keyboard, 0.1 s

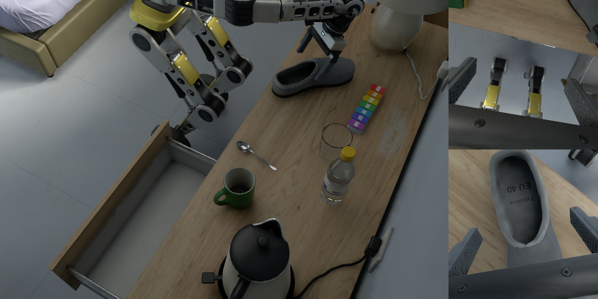R 230 963 922, -40 91 -15, -35 0 93, 110. L 229 830 1113, 0 100 0, -49 0 -87, 110. Camera 1850, -2 84 54, 100 3 0

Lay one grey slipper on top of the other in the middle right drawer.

R> f14
